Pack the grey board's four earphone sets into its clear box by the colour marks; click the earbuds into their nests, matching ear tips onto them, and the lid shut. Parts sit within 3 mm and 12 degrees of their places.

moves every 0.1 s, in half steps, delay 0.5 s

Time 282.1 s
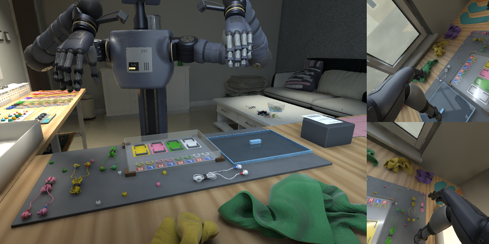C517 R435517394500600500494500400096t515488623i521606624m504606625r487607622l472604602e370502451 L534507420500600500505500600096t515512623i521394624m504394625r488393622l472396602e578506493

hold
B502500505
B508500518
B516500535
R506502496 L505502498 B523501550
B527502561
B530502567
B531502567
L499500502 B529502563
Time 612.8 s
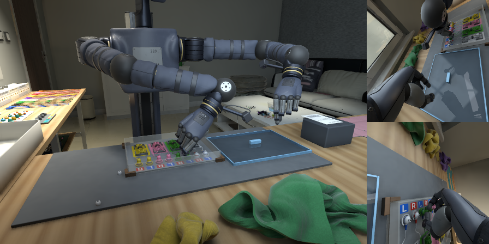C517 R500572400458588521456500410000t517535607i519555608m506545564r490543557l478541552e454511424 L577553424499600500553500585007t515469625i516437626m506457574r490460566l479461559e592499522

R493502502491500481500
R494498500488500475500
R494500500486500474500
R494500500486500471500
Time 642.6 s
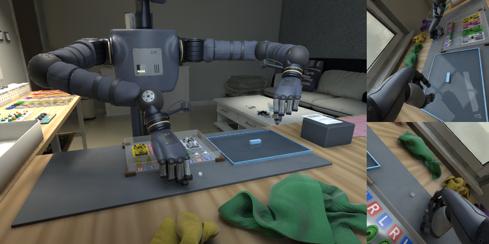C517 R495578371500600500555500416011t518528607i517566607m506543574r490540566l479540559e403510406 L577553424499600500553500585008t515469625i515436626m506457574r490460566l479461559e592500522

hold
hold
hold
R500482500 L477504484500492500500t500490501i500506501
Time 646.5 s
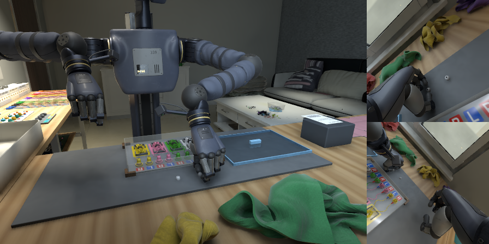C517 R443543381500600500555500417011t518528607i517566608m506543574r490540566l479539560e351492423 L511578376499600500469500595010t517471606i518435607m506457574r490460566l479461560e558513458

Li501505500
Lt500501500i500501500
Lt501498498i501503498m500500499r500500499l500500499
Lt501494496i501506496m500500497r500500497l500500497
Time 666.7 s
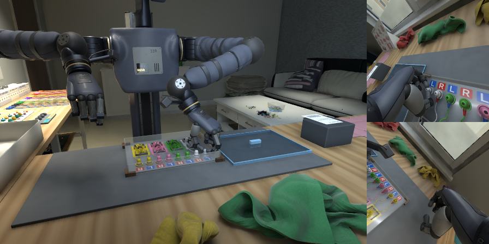C517 R443543381500600500555500417011t518528607i517566608m506543574r490540566l479539560e351490423 L516574404499600500412500547001t517466607i519444608m507455565r490457558l478459552e558499456

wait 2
Lt501497499i500503498
Lt500499500i500501500
Lt500501500i500499500
Lt500503500i500497500
Lt500504500i499496500
Lt500505500i499494500
Li499493500m500501504r500500502l501501503
Li499492500m500500506r500503504l500501503
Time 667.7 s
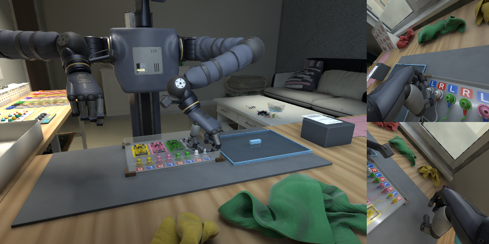C517 R443543381500600500555500416011t518528607i517566608m506543574r490540566l479539560e351490423 L516574404499600500412499548001t517466607i518444608m507455565r490457558l478459552e558499456

Li499493500m500500506r500503504l501502505
Lm500501505r500501503
Lr500500502l501501504
Lm500501502r500500502l500500502
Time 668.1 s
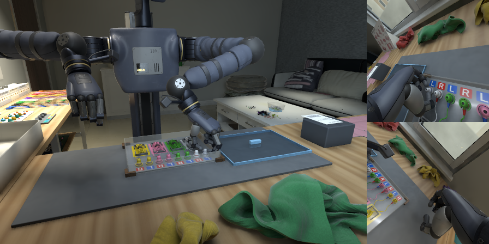C517 R443543381500600500555500416011t518528607i517566608m506543574r490540566l479539560e351490423 L515574404499600500412499548008t517471607i518440608m507455565r490457558l478459552e558499456

Lr500500502l500500502
Lr500500502
Lr500500502
L503496500
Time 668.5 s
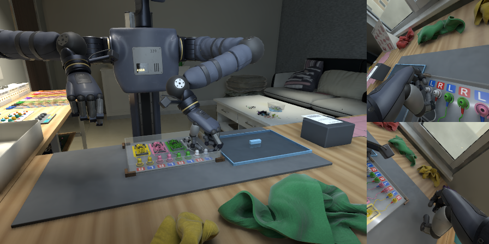C517 R443543381500600500555500416011t518528607i517566608m506543574r490540566l479539560e351490423 L515574404500600500412500548011t517472607i518434607m507456572r490460562l479461557e558499456

L504478498
L500458500
L495440509500504500500i500500501
L487438529500510500500i500502500
L467458571500520500500e520470516
L455484602500528500500i500502500e519482515
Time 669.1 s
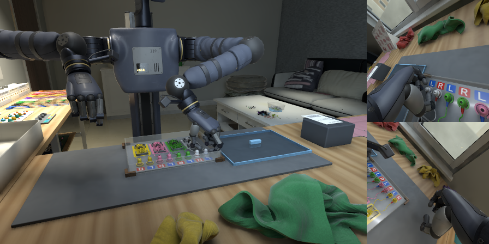C517 R443543381500600500555500416011t518528607i517566608m506543574r490540566l479539560e351490423 L515573404500600500412500548012t517472607i517433607m507457574r490460566l479461560e558499456

L459498598500528500500i500501500e509492508
L470500568501520501500
L484500535501510501500
hold
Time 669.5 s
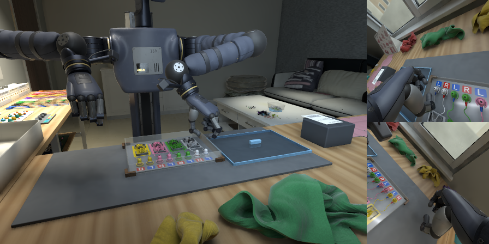C517 R443543381500600500555500417011t518528607i517566608m506543574r490540566l479539560e352490422 L513561408500600500415500552012t517472607i517433608m507457574r490460566l479461560e560493458

hold
hold
hold
hold
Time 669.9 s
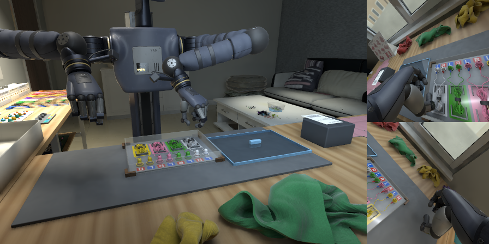C517 R443543381500600500555500416011t518528607i517566608m506543574r490540566l479539560e351490423 L505560426499600500425500566011t517472607i517434608m507457574r490460566l479461560e562490460

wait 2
Lt501503504i499496506
Lt501514514i498483515
Lt500528518i498469516
Lt498534512i499470509
Lt498525503
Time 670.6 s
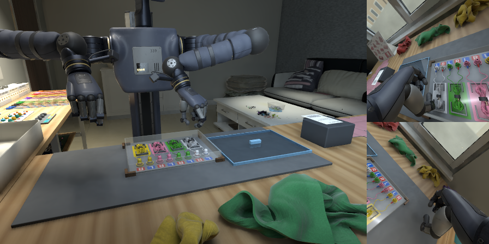C517 R443543381500600500555500416011t518528607i517566608m506543574r490540566l479539560e351490423 L505560427499600500425499566011t517472607i517434608m507457574r490460566l479461560e563491460

Lt498513498i500491498
Lt499506499
hold
hold
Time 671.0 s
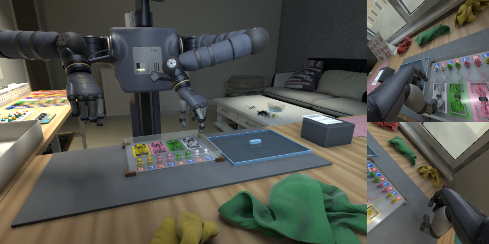C517 R443543381500600500555500416011t518528607i517566608m506543574r490540566l479539560e351490423 L505560427499600500425499566044t518492624i515408625m507457574r490460566l479461560e563491460

L497500500501520499500t499490502i500505502
L497502500500544497500t499482502i500511502
L499504501500568497500t500483501i500511501e540482539
L499504504500584497500t500489500i500512500
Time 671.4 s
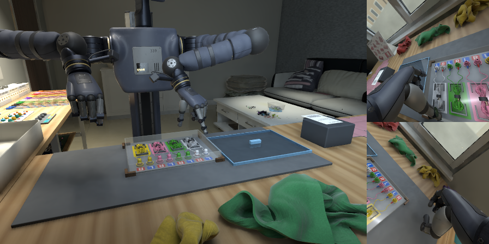C517 R443543381500600500555500416011t518528607i517566608m506543574r490540566l479539560e351490423 L505560427499600500425499566070t515511623i515395624m507457574r490460566l479461560e563491460

L496504504500592497500t500489500i500510500e556482566
L496504504500596497500t500486500i500512500
L494504503500596497500t500486500i500512500e550482570
L497504503499596499500t500490500i500511500
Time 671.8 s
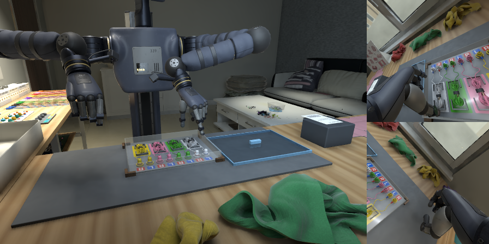C517 R443543381500600500555500417011t518528607i517566608m506543574r490540566l479539560e351490423 L505561426501600500441500581055t515500625i515403626m507457574r490460566l479461560e565490462

L497504503499594499500t500492500i500512500e520464546
L496504504499590499500t501498499i501506499
L496502502497570500500t501500500i500503500e485440502
L499500499499546501500t501495499i501506499
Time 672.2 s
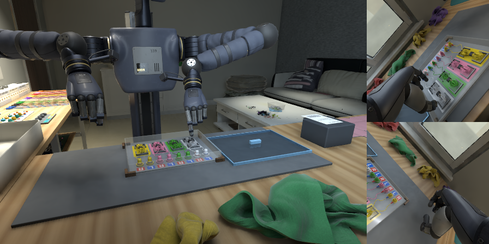C517 R443543381500600500555500417011t518528607i517566608m506543574r490540566l479539560e351490423 L504562427504600500506500600032t515484625i515417626m507457574r490460566l479461560e575486474

L499500501500536500500t502479494i503522494m500500498r500500498l500500498
L499500501500534500500t500499500i500502500m500500501r499500500l501500500e465444479
L501502499499532499500t500488497i501511497m500500499r500500499l500500499
L500502497497532497500t499510503i498490503m499500502r500500501l500500501
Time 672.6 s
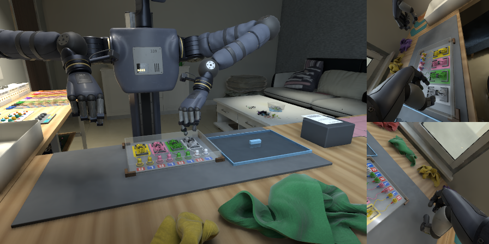C517 R443543381500600500555500416011t518528607i517566608m506543574r490540566l479539560e351490423 L503563428505600496567500575018t515476624i515429625m507457574r490460566l479461560e580479483

L497502500499538499500t499507502
L499502504499536501500e545588522
L502500504499520501500
L501500501500506500500t500501500
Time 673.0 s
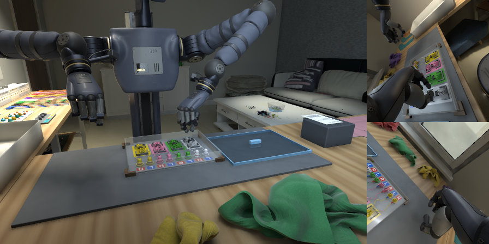C517 R443543381500600500555500416011t518528607i517566608m506543574r490540566l479539560e351490423 L503563428503600494584501554003t516466622i517440623m507457573r490460565l479461559e573466480

hold
hold
hold
hold
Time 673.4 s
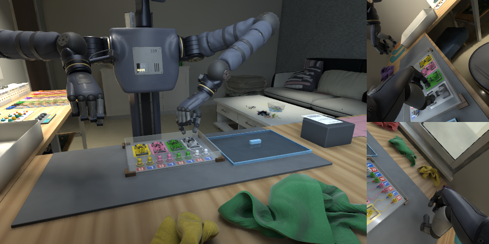C517 R444543381500600500555500417011t518528607i517566608m506543574r490540566l479539560e351490423 L503563428502600492595501532013t515473624i515434625m506457575r490460566l478461560e578476482

hold
L503518500500494500500e501512499
L506538500500488500500e504524496
L504544501e506534497
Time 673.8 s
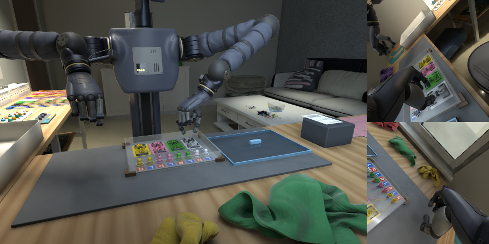C517 R443543381500600500555500416011t518528607i517566608m506543574r490540566l479539560e351490423 L503563428502600492595501531013t515473624i515433625m506457575r490460566l478461560e579478482

L501536501500496500500e506536497
L500522500e504526498
hold
hold
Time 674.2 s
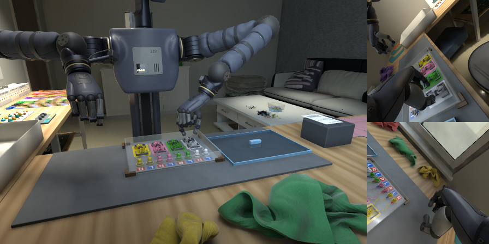C517 R443543381500600500555500416011t518528607i517566608m506543574r490540566l479539560e351490423 L503566428502600492594500534013t515473624i515433625m506457575r490460566l478461560e579479482

hold
Lt500496500i500503500
Lt500495500i500504500
Lt500495500i500504500
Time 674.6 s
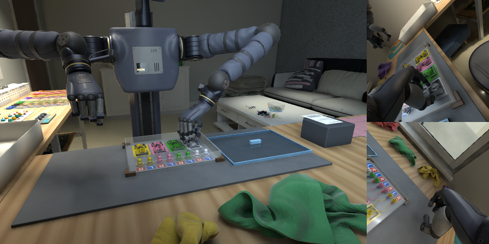C517 R443543381500600500555500416011t518528607i517566608m506543574r490540566l479539560e351490423 L504572428502600492593501537014t515474624i515433625m506457575r490460566l478461560e580486482

Lt500495500i500505500
Lt500495500i500505500
Lt500495500i500505500
Lt500495500i500505500
Lt500498499i500502499
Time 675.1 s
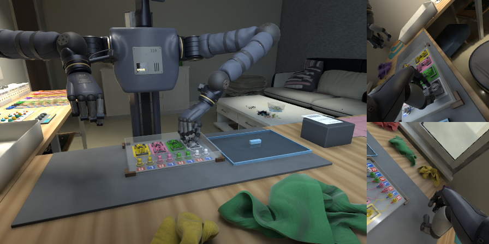C517 R443543381500600500555500416011t518528607i517566608m506543574r490540566l479539560e351490423 L504572428503600492593500537009t515471624i516436625m506457575r490460566l478461560e580486482

Lt501494498i501506498m500500499r500500499l500500499
Lt501492497i501507497m501500497r500500498l501500497
Li501507498r500500497
Lm500500497r500500497
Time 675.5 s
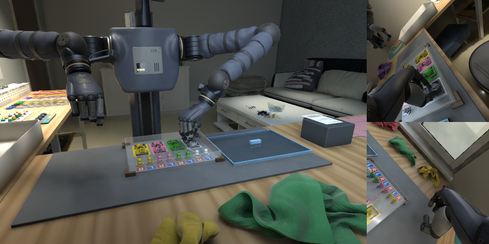C517 R443543381500600500555500416011t518528607i517566608m506543574r490540566l479539560e351490423 L504572428503600492593500537003t515467625i516440626m506457575r490460566l478461560e580486482

Lm500500497r500500497l500499498
Li501507498m500500497r500499498
hold
Lm500500498r500499499l500500499
L500500500
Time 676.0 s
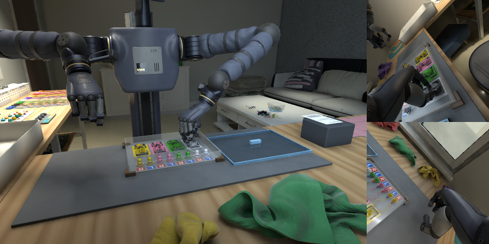C517 R443543381500600500555500416011t518528607i517566608m506543574r490540566l479539560e351490423 L504572428503600492593500537001t515465624i516441625m507457572r490460563l479461557e580486482

L501500499500502500500e504512504
L504498493500508500500e507524507
L507498490500514500500e506526505
L504498493e503518503
L500500497499504501500e500506500
L497500503
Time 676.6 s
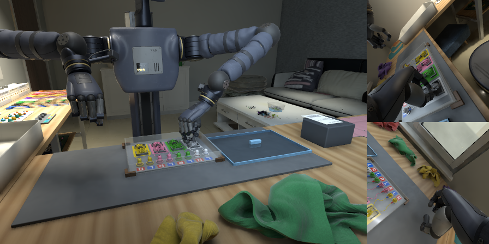C517 R443543381500600500555500416011t518528607i517566608m506543574r490540566l479539560e351490423 L504572428503600492593500537001t515465624i516442625m507456568r490459560l479460555e580486482

L497502506500500500500
L499502504
hold
hold
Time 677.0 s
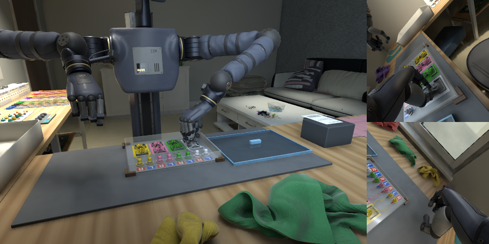C517 R444543381500600500555500417011t518528607i517566608m506543574r490540566l479539560e351490423 L505572426502600492595500530001t515465624i516442625m507456568r490459560l478460555e581490483

Lt500497499i500504499
Lt500499500i500500501
Lt500501500i500498500
Lt500503500i500497500
Lt500504500i499496499
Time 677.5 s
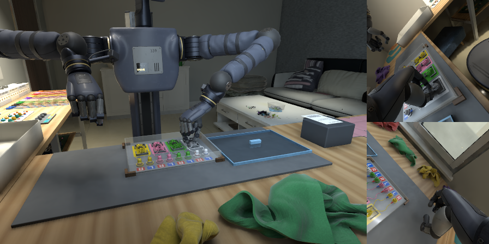C517 R443543381500600500555500416011t518528607i517566608m506543574r490540566l479539560e351490423 L504572427502600492595501530001t515465624i516442625m507456568r490459560l478460555e581490483

Lt500507500i499493500m500500502r500500501l500500501
Lt500505500i499492500r500500502l500501502
Lt501504500i500495500m500499503l500501504
Li500498500m500500502r500500502l501501503
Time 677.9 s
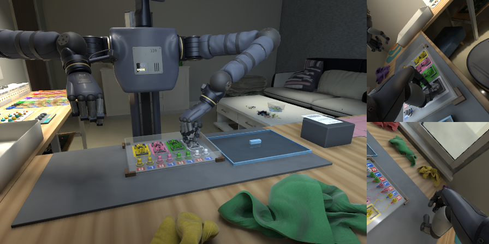C517 R443543381500600500555500416011t518528607i517566608m506543574r490540566l479539560e351490423 L504572427502600492595501530003t515467624i516440626m507457568r490459560l478460555e581490483

Lt500501500m500500502r500500502
Li500501500m499500502l500500501
Lm499500502r499500502
Lm500500502
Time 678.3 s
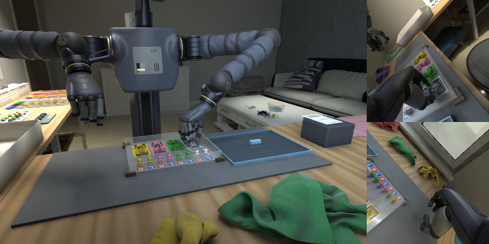C517 R443543381500600500555500416011t518528607i517566608m506543574r490540566l479539560e351490423 L504572427502600492595501530013t515473624i515433625m507457570r490459562l478461556e581490483

Lm500500502r500500502
Lr500501501
L500488500
L500466500
L483454495
L450462486500498500500
L414476475500496500500
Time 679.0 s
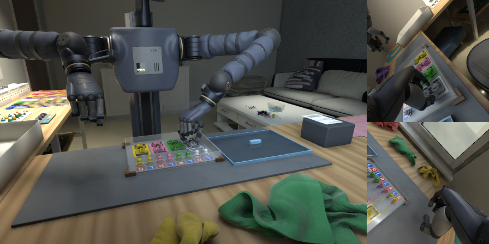C517 R443543381500600500555500416011t518528607i517566608m506543574r490540566l479539560e351490423 L504572427502600492595501530014t515474624i515432625m506457574r490459565l478461559e581490483

L387490466501494499500e422462404
L375496461500494500500e400464397
L371498463499494499500e396476407
L388498468497494500500e406488427
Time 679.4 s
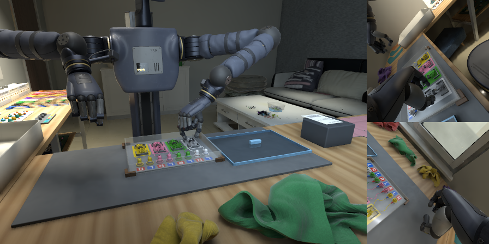C517 R444543381500600500555500417011t518528607i517566608m506543574r490540566l479539560e351490422 L503566427502600492595501530014t515474624i515433625m506457574r490460566l478461559e581487483

L417498478499494501500
L453498486
L481500494
hold
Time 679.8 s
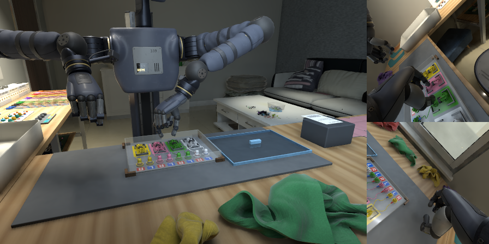C517 R443543381500600500555500416011t518528607i517566608m506543574r490540566l479539560e351490423 L481563420503600493594500533014t515474624i515433625m506457574r490460566l478461559e566480465

hold
hold
hold
hold
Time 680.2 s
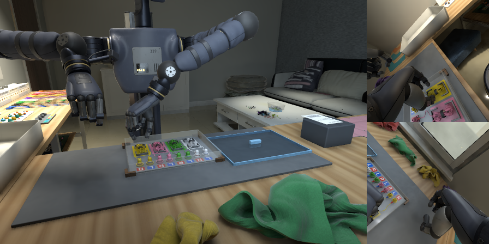C517 R443543381500600500555500416011t518528607i517566608m506543574r490540566l479539560e351490423 L462563415503600493593500537014t515474624i515433625m506457574r490460566l478461559e550479453

hold
L503518500
L503538500
L501544499
L501536499
L500520500
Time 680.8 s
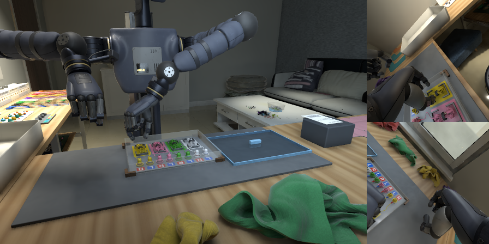C517 R443543381500600500555500417011t518528607i517566608m506543574r490540566l479539560e351490423 L462563415503600492593500537014t515474624i515433625m506457574r490460566l478461559e550480453

hold
hold
Lt500496500i500504500
Lt500495500i500505500
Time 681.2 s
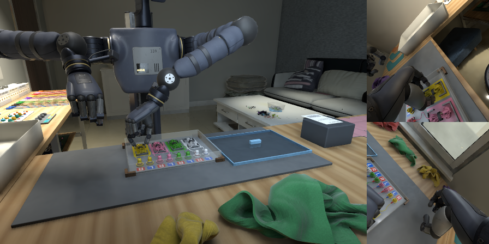C517 R443543381500600500555500416011t518528607i517566608m506543574r490540566l479539560e351490423 L462569415503600492593500537014t515474624i515433625m506457574r490460566l478461559e550484452

L501500501i500505500
Lt500496500i500506500
Lt500496500i500505500
Lt500496500i501506500
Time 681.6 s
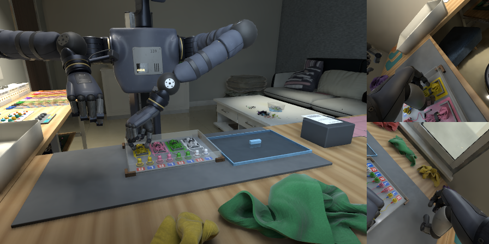C517 R443543381500600500555500416011t518528607i517566608m506543574r490540566l479539560e351490423 L462572415503600492593500537014t515474624i515433625m506457574r490460566l478461559e549486451

Lt500496500i501506500
Lt500499499i500503499
Lt501495498i501506497m500500499r500500499
Lt501493498i501507497m500500497r500500497l501499498
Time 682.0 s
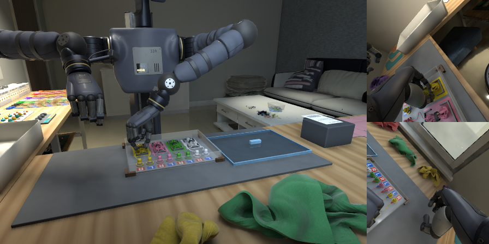C517 R443543381500600500555500416011t518528607i517566608m506543574r490540566l479539560e351490423 L463572415503600492593500537005t515468624i515439626m506456574r490460566l478461559e550486451

Lt501492498
Lm500500497r500500497l501499497
Lm500500497r500499497
Lm500500497l500500498
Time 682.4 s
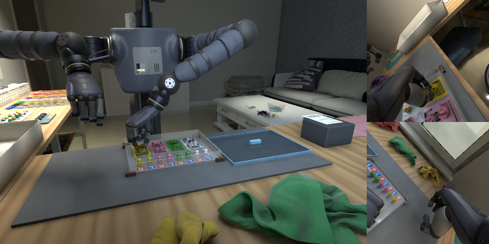C517 R443543381500600500555500416011t518528607i517566608m506543574r490540566l479539560e351490423 L462572415503600492593501537003t515467624i516443626m506456574r490460566l478461559e550486451

Lm500500497r500499498l500500498
hold
hold
L499498499500502500500
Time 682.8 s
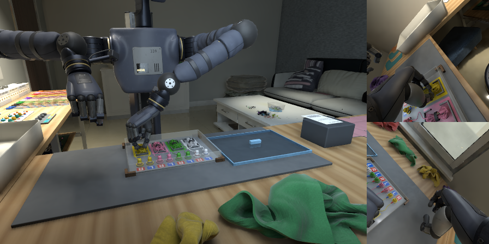C517 R443543381500600500555500416011t518528607i517566608m506543574r490540566l479539560e351490423 L463572415503600492593500537001t515466624i516443625m506456571r490460562l479460556e550486451

L498498493500508500500
L498498487500514500500e494494497
Le494498497
L500500497500504500500
L500500503
L500502506
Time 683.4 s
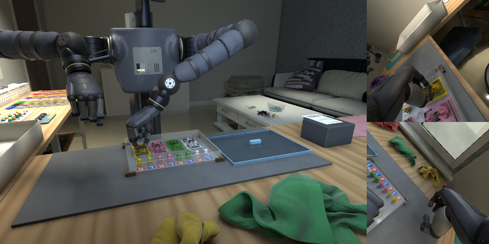C517 R443543381500600500555500416011t518528607i517566608m506543574r490540566l479539560e351490423 L462572415503600492593500536001t515466624i516443625m506456568r490459560l478460554e549486451

L500502506
hold
hold
Lt501495499i501505499
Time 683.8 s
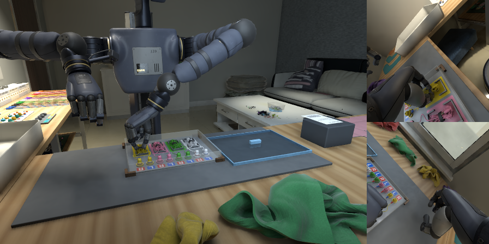C517 R443543381500600500555500416011t518528607i517566608m506543574r490540566l479539560e351490423 L462572413502600492595500530001t515466624i516443625m506456568r490459560l478460554e548485451

Lt500498500i500502500
Lt500501500i500499500
Lt500502500i500498500
Lt500503499i500497499
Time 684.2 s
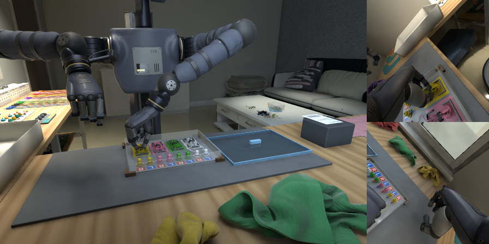C517 R443543381500600500555500416011t518528607i517566608m506543574r490540566l479539560e351490423 L462572414502600492595500530002t515466624i516443626m506456568r490459560l478460554e549485451

Lt500504500i499496500
Lt500506500i499491500m500500502r500500502l500500502
Lt500504500r500500503l501501503
Lm500500502r500499503
Lt500501500m500500502r500500502l501501503
Lm500500502r500500502l500500502
Lm500500502
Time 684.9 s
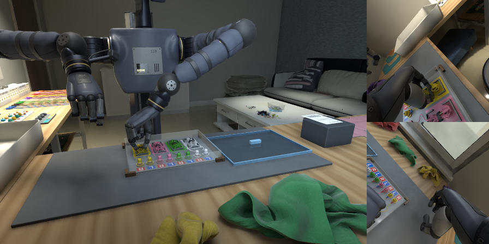C517 R443543381500600500555500416011t518528607i517566608m506543574r490540566l479539560e351490423 L462572414502600492595500530006t515469624i516440625m506456568r490459560l478460554e549485451

Lm500500502r500500502l500500501
Lm500500502r500501501
Lm500500502r500501501
L500496500
